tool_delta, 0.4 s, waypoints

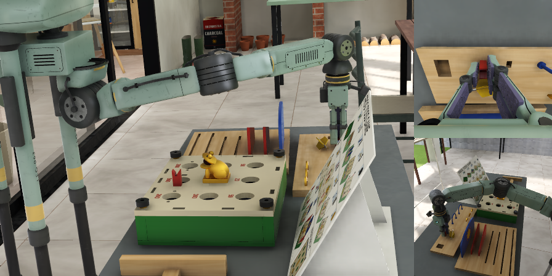R 316 565 1792, 0 100 0, -17 0 -99, 15. Base. Camera 611, -2 29 96, 100 7 0

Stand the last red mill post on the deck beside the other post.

R500500500500500500485 B500500500
